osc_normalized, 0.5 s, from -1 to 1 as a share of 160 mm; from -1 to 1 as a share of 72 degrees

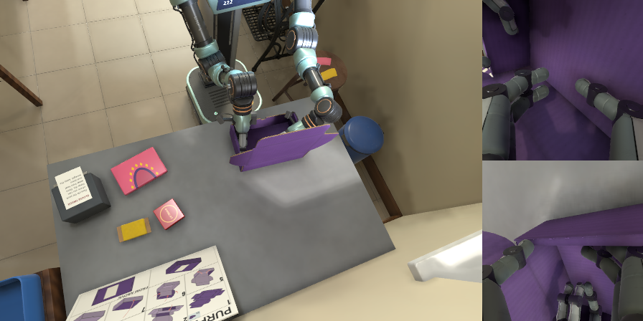R 611 -216 64, 49 -12 -86, -78 37 -50, 58, tips 0 -43 144, 12 34 146, -12 30 146. L 647 -102 32, 5 -73 -69, -1 69 -73, 31, tips 0 24 144, 12 -24 146, -12 -24 146. Base. Camera 881 -438 895, -26 23 -94, 40 91 11

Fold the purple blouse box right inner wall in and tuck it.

[0.019, 0.042, 0.245, 0.000, 0.000, 0.000, 0.25, 0.000, -0.027, 0.006, 0.000, 0.002, 0.007, 0.000, 0.024, 0.008, 0.010, -0.005, -0.009, 0.000, 0.000, 0.000, 0.03, 0.000, -0.006, 0.004, 0.000, 0.000, 0.000, 0.000, 0.000, 0.000, 0.000, 0.000, 0.000]
